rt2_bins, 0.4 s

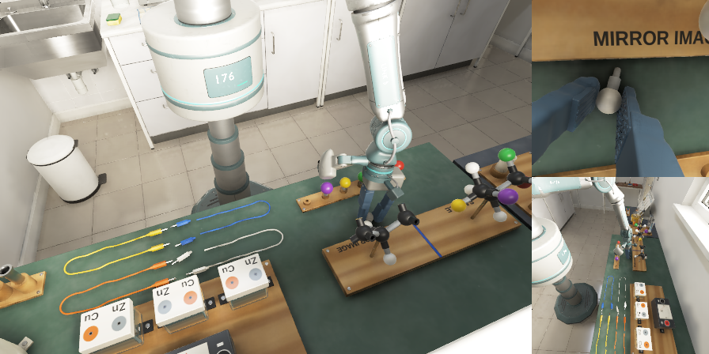R 626 145 18, 15 -18 -97, -47 -88 9, 23. Base. Camera 914 -285 683, -61 31 -73, 49 87 -4

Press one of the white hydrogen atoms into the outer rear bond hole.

0 124 132 161 128 128 128 255 128 128 128
